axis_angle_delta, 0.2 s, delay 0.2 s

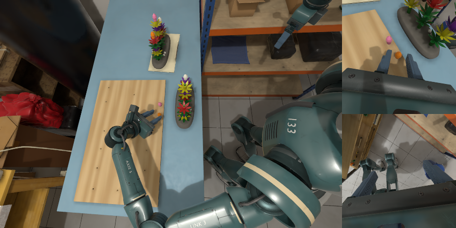R 307 -282 200, 0 0 -100, 0 -100 0, 110. L 478 278 54, 8 -76 -64, -99 -11 0, 35. Base. Camera 234 335 681, 30 -17 -94, -68 -73 -9

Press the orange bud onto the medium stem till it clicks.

right position: 0.0 0.0 0.0
left position: 0.1 -1.6 -2.6; rotation: 0.43 -0.72 0.55 0.1
base: 0.0 0.0 0.0
